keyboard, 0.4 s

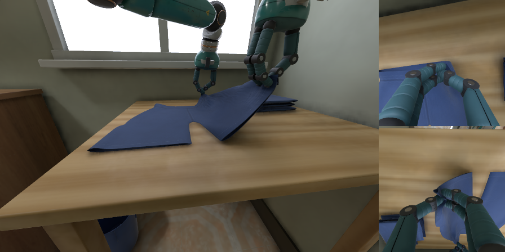R 165 13 284, 1 100 1, -98 1 -19, 0, tips 0 -5 141, 12 7 144, -12 7 144. L 55 66 548, -8 95 30, 99 10 -4, 0, tips 0 -1 141, 12 0 144, -12 3 143. Base. Head 13 23. Camera 908, 0 39 92, 100 0 0

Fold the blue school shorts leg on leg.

R> a31 r32 s6 l2 L> a17 r16 s4 l3 thumb 0 -2 0 index 0 1 0
